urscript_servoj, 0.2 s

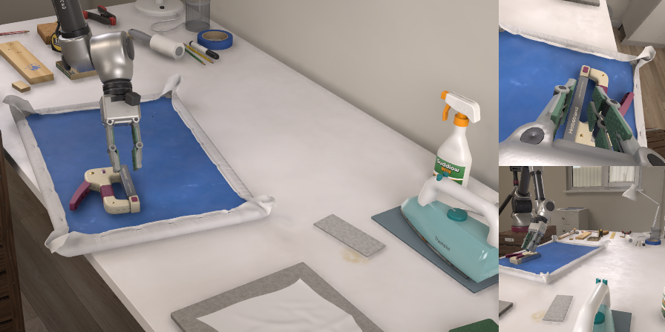R joints 39 32 135 -93 34 -23, 567 -501 89, -18 -57 -80, -96 29 1, 31. Camera -109 -1913 998, 50 70 -51, 83 -56 4
servoj([0.6850, 0.5532, 2.3589, -1.6270, 0.5884, -0.4013])
rq_move(184)

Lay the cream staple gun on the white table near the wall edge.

servoj([0.6859, 0.5558, 2.3551, -1.6328, 0.5914, -0.3980])
rq_move(183)
